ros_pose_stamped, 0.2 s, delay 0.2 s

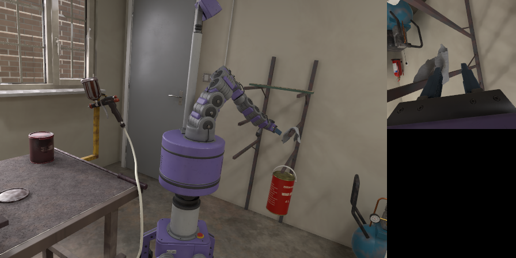R 617 329 969, 83 35 -43, -39 92 0, 42. Base. Camera -172 -1298 1351, 12 96 -24, 99 -10 11
pose: {position: {x: 0.6170, y: 0.3288, z: 0.9688}, orientation: {x: -0.167, y: 0.830, z: 0.106, w: 0.522}}
gripper: {position: 0.0424}
base: {forward: 0.0000, left: 0.0000, turn_left: 0.000}

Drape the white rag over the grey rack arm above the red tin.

pose: {position: {x: 0.5615, y: 0.2882, z: 1.0003}, orientation: {x: -0.173, y: 0.877, z: 0.089, w: 0.440}}
base: {forward: 0.0000, left: 0.0001, turn_left: 0.000}
